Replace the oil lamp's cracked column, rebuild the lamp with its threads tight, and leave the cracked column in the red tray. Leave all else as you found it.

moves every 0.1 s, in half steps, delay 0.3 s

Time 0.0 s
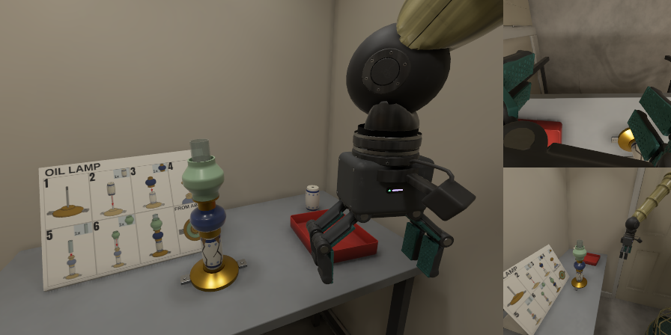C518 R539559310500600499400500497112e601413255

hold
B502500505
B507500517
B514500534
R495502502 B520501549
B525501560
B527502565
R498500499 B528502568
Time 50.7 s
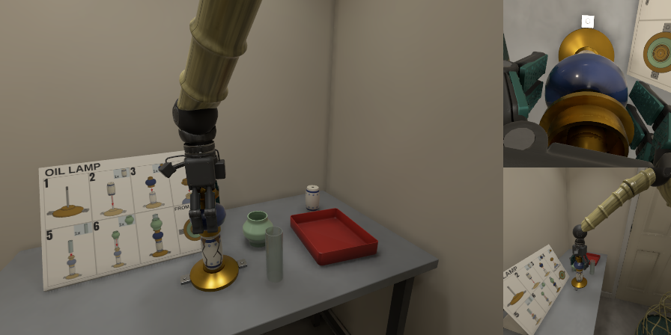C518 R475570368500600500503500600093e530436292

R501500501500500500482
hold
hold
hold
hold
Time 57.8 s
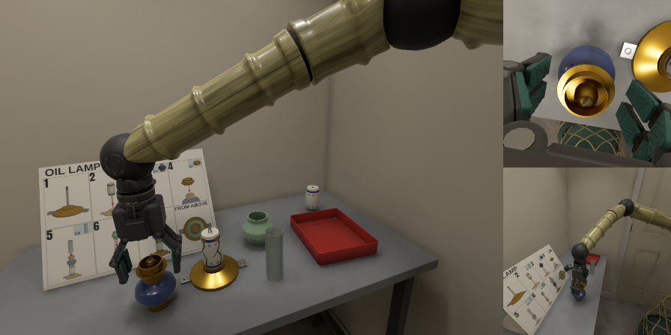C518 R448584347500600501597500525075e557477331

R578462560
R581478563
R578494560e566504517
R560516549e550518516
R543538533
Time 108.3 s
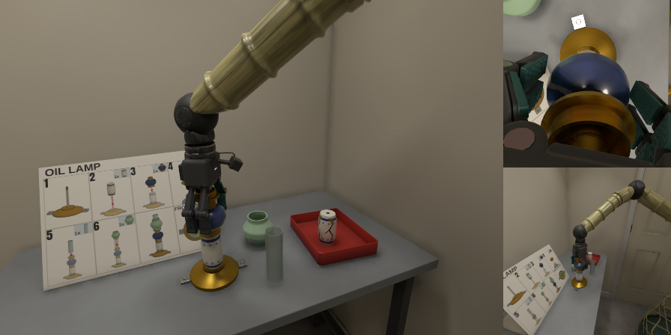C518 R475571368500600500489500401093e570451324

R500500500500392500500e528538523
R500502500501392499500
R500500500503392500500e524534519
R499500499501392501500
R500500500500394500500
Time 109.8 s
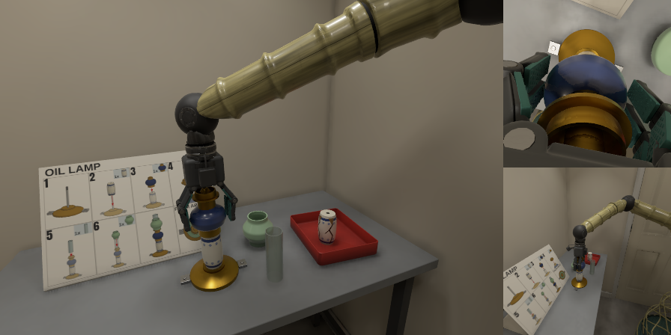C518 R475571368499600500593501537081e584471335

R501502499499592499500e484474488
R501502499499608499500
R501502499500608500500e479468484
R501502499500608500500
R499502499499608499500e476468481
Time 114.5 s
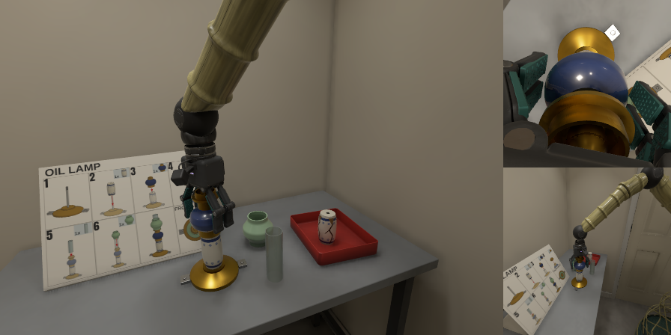C518 R475571368500600500419500558093e543437302

R500500500501392499500
R500500500501392499500e552528541
R501502499500392500500
R500500500500394500500
R500500500500394500500
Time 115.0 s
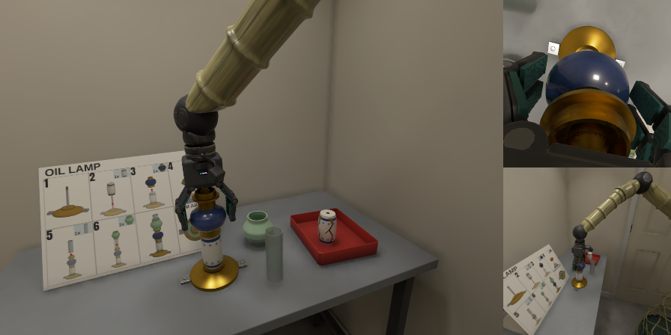C518 R475571368500600500408500461093e557442314

R499498499500394500500e543536533
R500500500500392500500
R501502501500392500500
R500502500500392500500e534538528
R499500499501392501500
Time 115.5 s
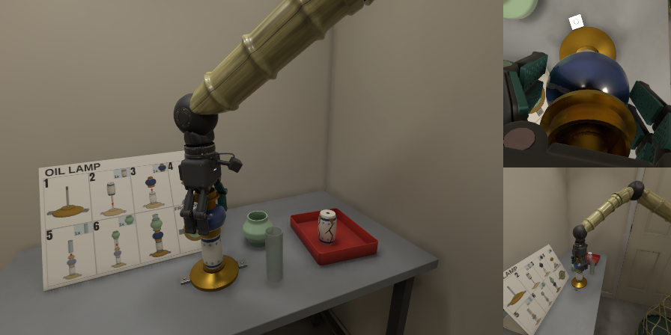C518 R475571368500600500484500401093e569451323

R500500500501392501500e528536523
R500500497501392499500
R500500500501392499500e524536519
R499500499500392500500
R501502501500394500500e522536517
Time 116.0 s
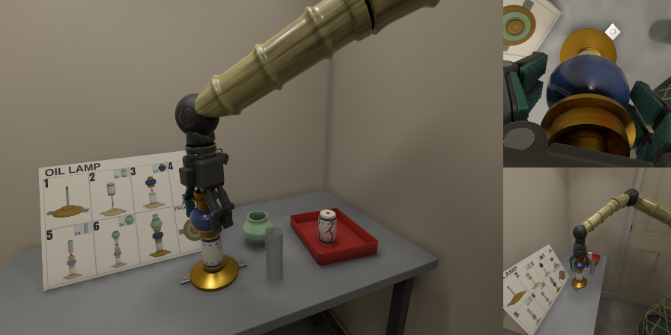C518 R475571368500600500576500434093e578461330

R500500500500392500500
R499500499501416499500
R499500499501460501500
R500500497500490500500
hold
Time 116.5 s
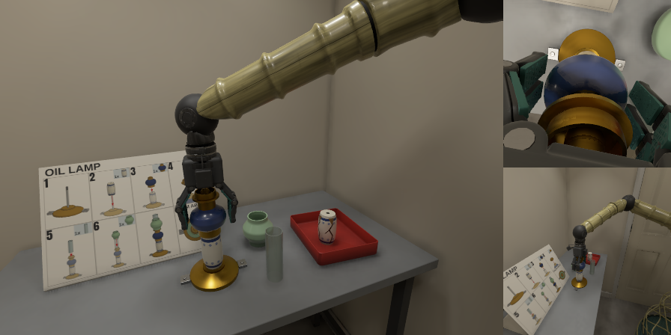C518 R475571368500600500596500528093e583470335

R500500500500502500478
hold
hold
hold
hold
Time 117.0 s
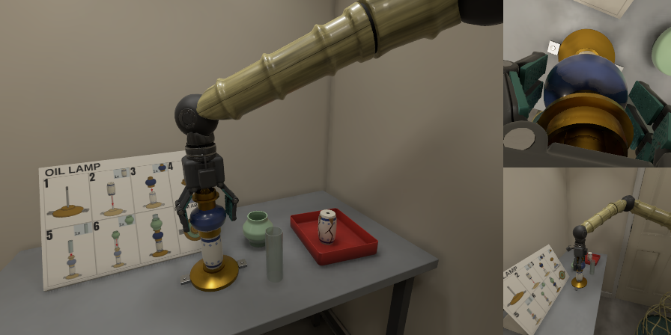C518 R475571368500600500593500537089e584471335

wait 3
R500500500500542500500e497494497
R500500500500584500500
R500500500500600500500e484472488
R500500500500602500500
R500500500500602500500
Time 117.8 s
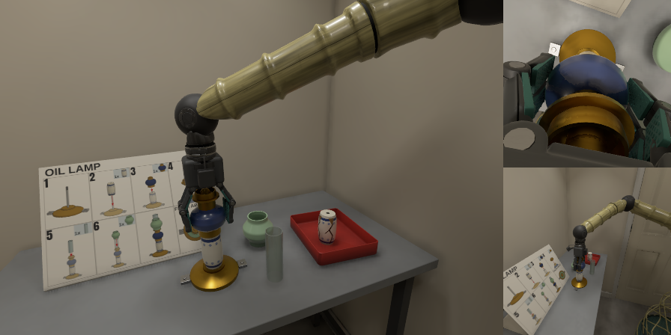C518 R475571368500600500597500526081e583470335

R500500500499600499500e479472484
R499500499499600499500
R499500499500602500500
R497500500500602500500e473468479
R497500500500600500500
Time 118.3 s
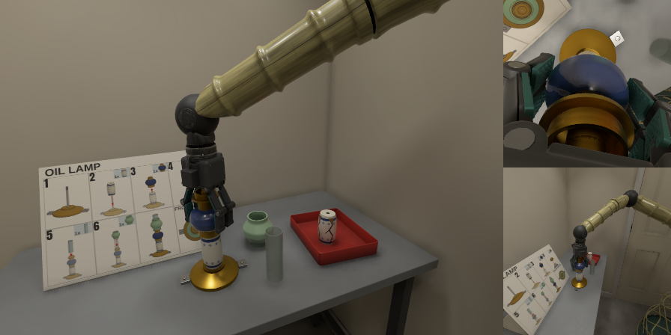C518 R475571368500600500578500437081e579462331

R497498500499600501500
R497498500499602501500e466468475
R496498502497600500500
R496498502497600500500
R496498502497600500500e463474472
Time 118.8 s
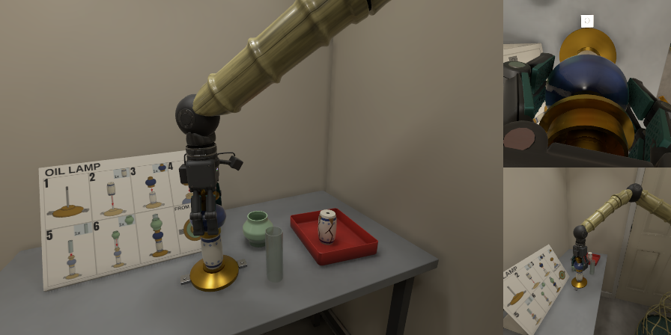C518 R476571368499600500493500400081e571453325

R496498502499602501500
R496498502499602501500
R496498502499600501500e460480469
R497498503499600501500
R497498503500598503500
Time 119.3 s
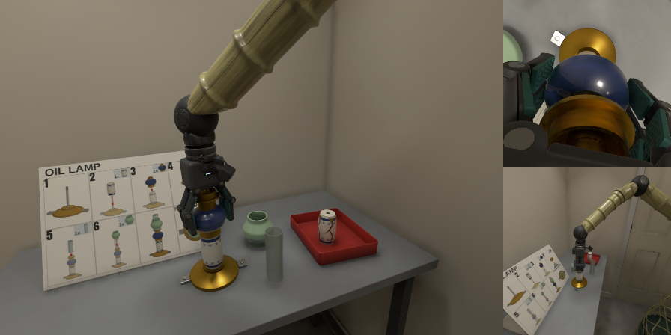C518 R475571367500600500415501448081e560444317

R497498503501580501500
R497498503501560501500
R497498503501550501500
R497498503501548501500e481494483
R500498503501550501500
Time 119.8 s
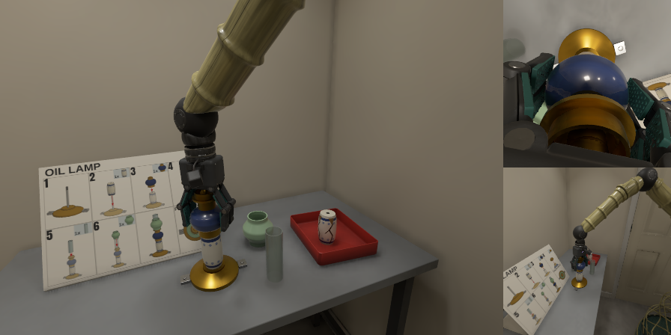C518 R475572367500600500406500533081e549439308

R500498503500550500500
R499498501500552500500
R499498501500552500500
R499498501500540500500
R500500500500484500500
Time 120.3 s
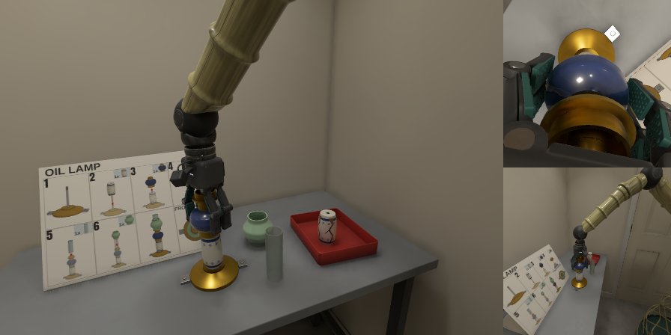C518 R475572367500600500430500571081e543437303

hold
hold
hold
hold
R500500500500500500500
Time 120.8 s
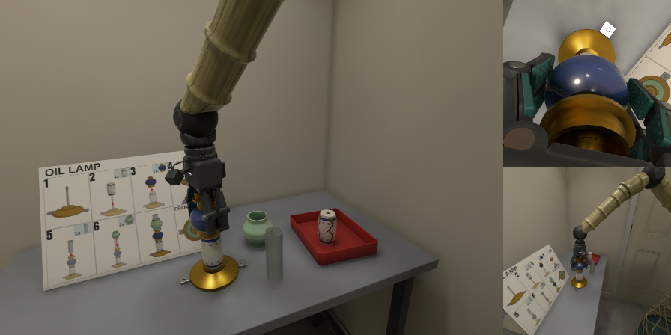C518 R475572367500600499440501580081e540437301

hold
hold
hold
R500500500500500500518
hold
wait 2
